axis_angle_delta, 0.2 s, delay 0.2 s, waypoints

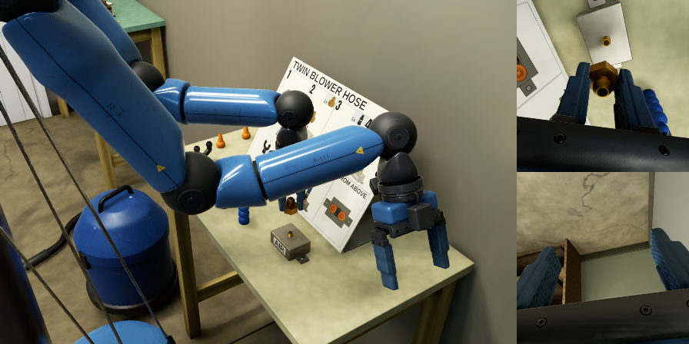R 569 -432 184, 4 -46 -89, 100 7 0, 94. L 499 -107 110, 0 0 -100, -95 31 0, 28. Camera 118 -890 779, 30 77 -56, 93 -37 -1

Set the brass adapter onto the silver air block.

right position: -0.1 0.1 0.1; rotation: 0.56 -0.12 -0.82 0.9
left position: -0.2 -0.3 -0.4; rotation: -0.85 0.02 0.52 0.2; gripper: 0.0
